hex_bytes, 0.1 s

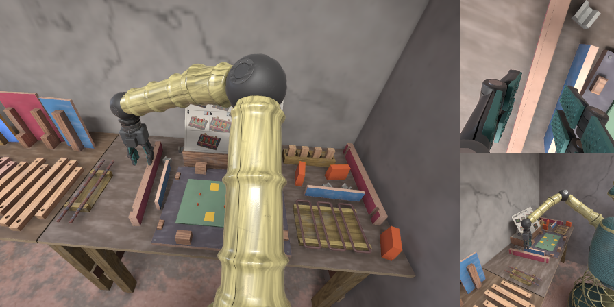R -330 588 621, 0 100 0, 100 0 3, 47. Base. Camera 1492, 2 67 75, 100 -3 0

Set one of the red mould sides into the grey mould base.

7F87FC85A80080080095A800800800
